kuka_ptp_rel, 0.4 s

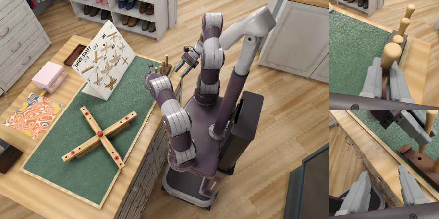R joints 69 7 44 108 -138 -70 -162, 257 -310 151, 40 71 -58, 87 -50 -1, 46. L joints -45 21 51 73 -60 -28 -142, 393 -275 120, 21 -78 -59, -97 -25 0, 13. Torso joints 765. Base. Camera -36 528 1214, 22 -46 -86, -92 -39 -3

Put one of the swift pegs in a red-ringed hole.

L: PTP_REL {A1 9.05, A2 -5.24, A3 0.29, A4 6.14, A5 -5.61, A6 -3.71, A7 0.76}
L: GRIP(0.5)
